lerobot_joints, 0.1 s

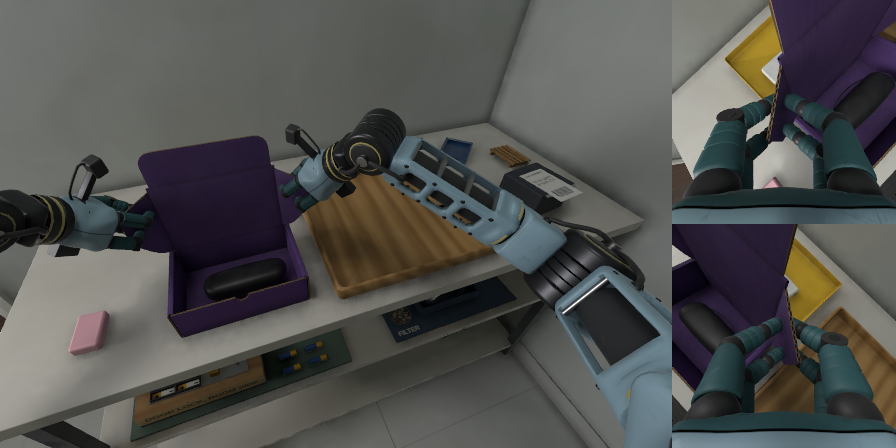R joints 62 37 -51 99 -121 67 -93, 615 -81 165, 58 44 -68, 73 -65 20, 0, tips 18 -8 131, 19 7 132, -19 8 131, -19 -6 130. L joints 62 56 -53 108 -114 62 -88, 597 184 164, 63 -36 -69, -63 -75 -20, 0, tips 18 7 130, 19 -8 131, -19 -9 131, -19 6 130. Torso joints 614. Base. Head -16 42. Camera 134 -23 520, 71 -20 -68, -28 -96 0
{"right_j1.pos": 61.6, "right_j2.pos": 36.6, "right_j3.pos": -50.9, "right_j4.pos": 99.2, "right_j5.pos": -120.9, "right_j6.pos": 67.1, "right_j7.pos": -93.0, "right_grip.pos": 0, "right_thumb_x.pos": 18.4, "right_thumb_y.pos": -8.0, "right_thumb_z.pos": 130.8, "right_index_x.pos": 18.6, "right_index_y.pos": 6.6, "right_index_z.pos": 131.7, "right_middle_x.pos": -18.6, "right_middle_y.pos": 8.5, "right_middle_z.pos": 131.3, "right_ring_x.pos": -18.6, "right_ring_y.pos": -6.4, "right_ring_z.pos": 130.0, "left_j1.pos": 61.7, "left_j2.pos": 56.3, "left_j3.pos": -53.2, "left_j4.pos": 108.3, "left_j5.pos": -114.3, "left_j6.pos": 61.6, "left_j7.pos": -88.3, "left_grip.pos": 0, "left_thumb_x.pos": 18.5, "left_thumb_y.pos": 7.4, "left_thumb_z.pos": 130.5, "left_index_x.pos": 18.6, "left_index_y.pos": -7.7, "left_index_z.pos": 130.8, "left_middle_x.pos": -18.6, "left_middle_y.pos": -9.0, "left_middle_z.pos": 131.2, "left_ring_x.pos": -18.6, "left_ring_y.pos": 5.9, "left_ring_z.pos": 129.8, "t1.pos": 613.8, "forward.pos": 0.0, "left.pos": 0.0, "turn_left.pos": 0.0, "pan.pos": -16.1, "tilt.pos": 42.4}

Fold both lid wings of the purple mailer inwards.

{"right_j1.pos": 60.7, "right_j2.pos": 35.3, "right_j3.pos": -50.6, "right_j4.pos": 101.7, "right_j5.pos": -125.3, "right_j6.pos": 70.1, "right_j7.pos": -78.6, "right_grip.pos": 0, "right_thumb_x.pos": 18.5, "right_thumb_y.pos": 1.2, "right_thumb_z.pos": 127.1, "right_index_x.pos": 18.6, "right_index_y.pos": -8.6, "right_index_z.pos": 124.0, "right_middle_x.pos": -18.6, "right_middle_y.pos": -4.9, "right_middle_z.pos": 124.9, "right_ring_x.pos": -18.6, "right_ring_y.pos": 3.2, "right_ring_z.pos": 125.3, "left_j1.pos": 61.3, "left_j2.pos": 55.0, "left_j3.pos": -52.9, "left_j4.pos": 110.7, "left_j5.pos": -118.6, "left_j6.pos": 64.8, "left_j7.pos": -73.5, "left_grip.pos": 0, "left_thumb_x.pos": 18.6, "left_thumb_y.pos": 0.3, "left_thumb_z.pos": 127.3, "left_index_x.pos": 18.6, "left_index_y.pos": 3.7, "left_index_z.pos": 125.2, "left_middle_x.pos": -18.6, "left_middle_y.pos": 5.1, "left_middle_z.pos": 125.2, "left_ring_x.pos": -18.6, "left_ring_y.pos": -3.0, "left_ring_z.pos": 125.9, "t1.pos": 613.9, "forward.pos": 0.0, "left.pos": 0.0, "turn_left.pos": 0.0, "pan.pos": -16.0, "tilt.pos": 42.4}
